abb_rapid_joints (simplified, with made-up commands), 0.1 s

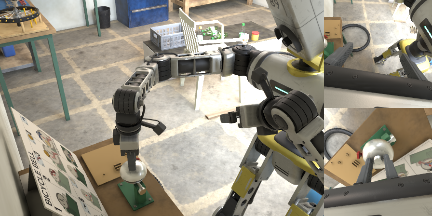R joints 89 30 -79 74 -94 99 -104, 538 -169 983, 0 0 -100, 54 84 0, 27. L joints 75 33 -39 110 -55 90 -30, 316 34 1168, -34 -73 -60, -91 42 0, 110. Torso joints 394. Camera 851 434 1621, -48 -68 -56, -81 58 -1
T_ROB_R: MoveAbsJ [88.6,29.6,-78.9,73.9,-94.2,99.4,-103.5], v10, fine, tool0;
T_ROB_R: g_MoveTo 26.7;
T_ROB_L: MoveAbsJ [74.6,33.4,-39.4,110.1,-55.0,89.6,-30.1], v10, fine, tool0;
T_ROB_L: g_MoveTo 110.0;
Set_torso [394.0];

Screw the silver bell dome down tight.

T_ROB_R: g_MoveTo 9.7;
